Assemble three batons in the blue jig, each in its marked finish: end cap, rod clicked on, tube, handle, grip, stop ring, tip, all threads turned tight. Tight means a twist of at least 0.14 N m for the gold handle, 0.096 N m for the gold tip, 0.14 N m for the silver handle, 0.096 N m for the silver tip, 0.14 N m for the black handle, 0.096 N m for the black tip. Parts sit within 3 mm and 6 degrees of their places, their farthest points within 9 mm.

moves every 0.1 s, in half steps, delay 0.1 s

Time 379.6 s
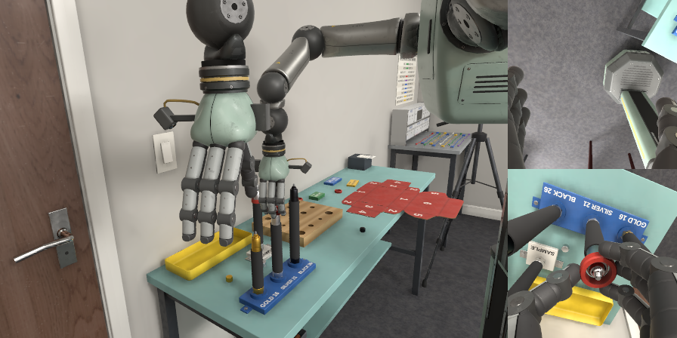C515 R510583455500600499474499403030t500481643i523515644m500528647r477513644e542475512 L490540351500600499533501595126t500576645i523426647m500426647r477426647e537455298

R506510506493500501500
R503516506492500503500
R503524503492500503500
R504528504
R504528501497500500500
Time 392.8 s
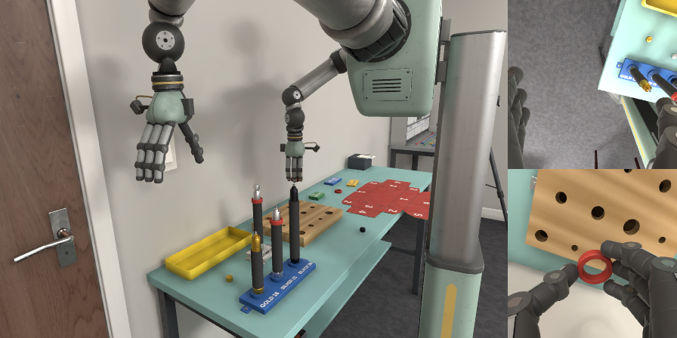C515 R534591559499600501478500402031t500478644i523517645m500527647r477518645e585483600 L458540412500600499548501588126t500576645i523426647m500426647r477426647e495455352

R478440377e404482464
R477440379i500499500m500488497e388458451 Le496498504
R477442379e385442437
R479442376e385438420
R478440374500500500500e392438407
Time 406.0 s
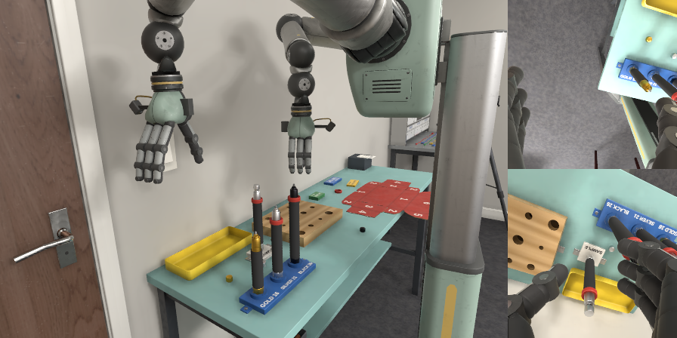C515 R533565490499600499478499402050t500466645i523533646m500534647r477533646e534460557 L458540412500600499548501588126t500576645i523426647m500426647r477426647e495455352

R514540520
R506524506
R503512500
hold
hold
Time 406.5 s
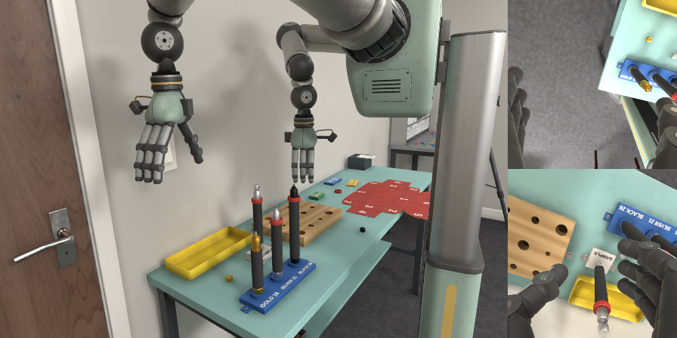C515 R535572493500600500478500402050t500466645i523533646m500534647r477533646e534465557 L457540412500600499548501588126t500576645i523426647m500426647r477426647e495455352

hold
B498499500
B495497499
B493497499
hold
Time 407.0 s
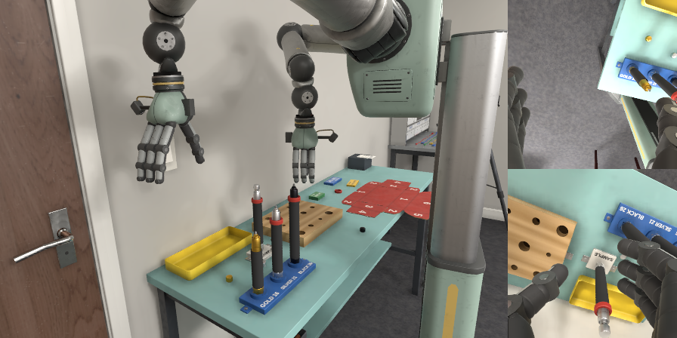C515 R536572493500600500478500402050t500466645i523533646m500534647r477533646e536465558 L459540412500600499548501588126t500576645i523426647m500426647r477426647e497455352

hold
hold
hold
hold
hold
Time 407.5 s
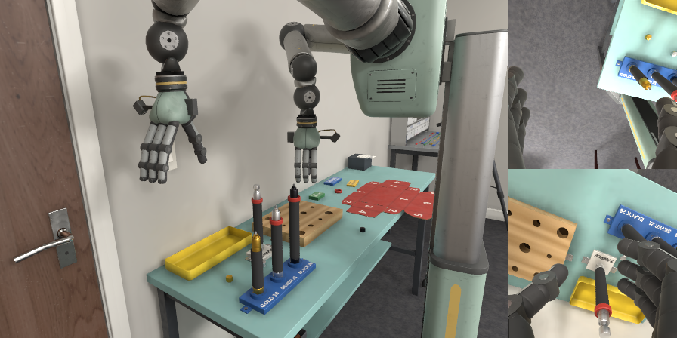C515 R536572493500600500478500402050t500466645i523533646m500534647r477533646e536465557 L459540412500600499548501588126t500576645i523426647m500426647r477426647e497455352

hold
hold
hold
hold
R503488508
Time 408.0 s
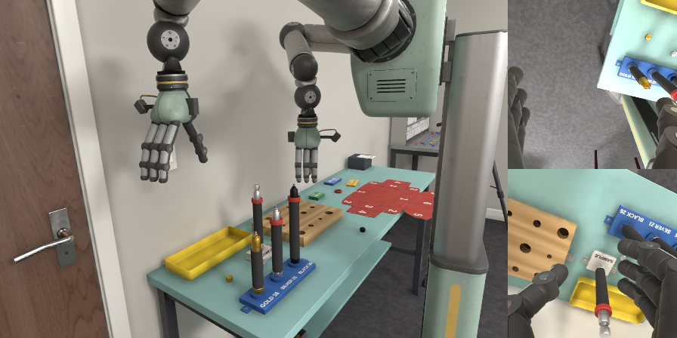C515 R537571493500600500478500402050t500466645i523533646m500534647r477533646e536465557 L460540412500600499548501588126t500576645i523426647m500426647r477426647e497455352

R504478521
R510474549
R516478581
R519492612
R522508631e604498608
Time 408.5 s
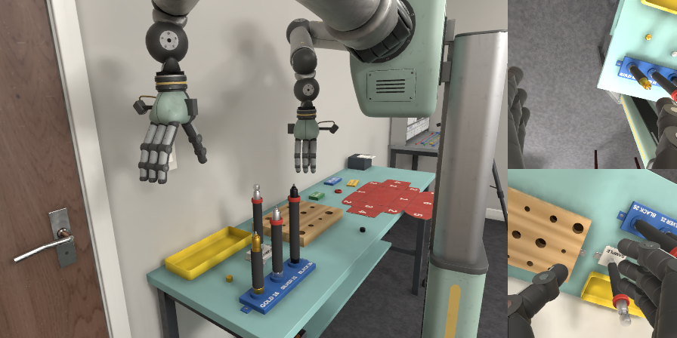C515 R539567509500600500478500402050t500466645i523533646m500534647r477533646e549460574 L460540412500600499548501588126t500576645i523426647m500426647r477426647e497455352

R524520638e617506601
R526528638e626514591
R531532634e632522577
R535536633500500500500e642544567
R538538630e640546551
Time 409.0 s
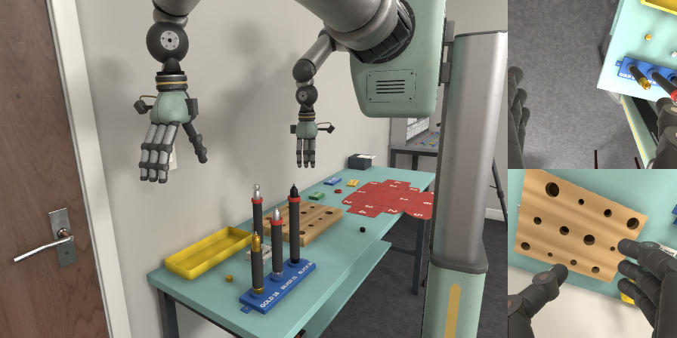C515 R546576551500600499478499402050t500466645i523533646m500534647r477533646e585466598 L460540412500600499548501588126t500576645i523426647m500426647r477426647e497456351

R545540634e640554534
R549542630
R553544628e616542508
R557544624
R563544618
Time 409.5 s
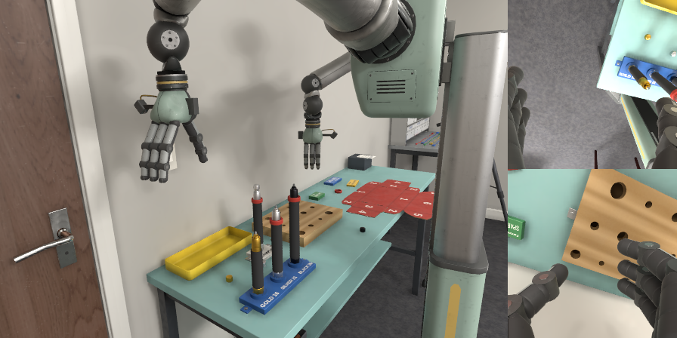C515 R558586583500600500478500403050t500466645i523533646m500534647r477533646e620478603 L460540413500600499548501588126t500576645i523426647m500426647r477426647e497456352

R566546618
R569548616
R573550611500500500500
R576552608
R576554603
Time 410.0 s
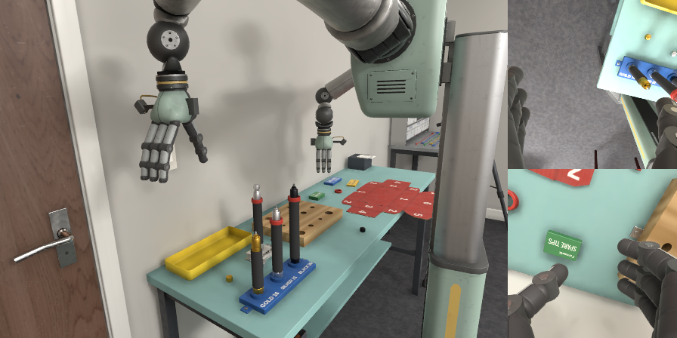C515 R579602618500600499478499403050t500466645i523533646m500534647r477533646e634482600 L460540413500600499548501588126t500576645i523426647m500426647r477426647e497456352

R578558603
R573560591
R567562583
R551560565
R537554545
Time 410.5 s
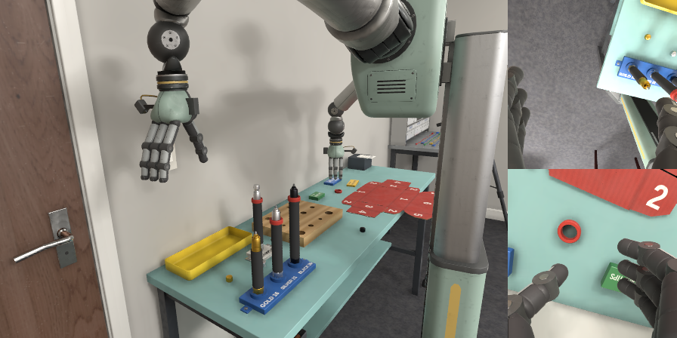C515 R596618639500600499478499402050t500466645i523533646m500534647r477533646e629488601 L460540413500600499548501588126t500576645i523426647m500426647r477426647e497456352

R521542524
R510526510
R504510501
hold
hold
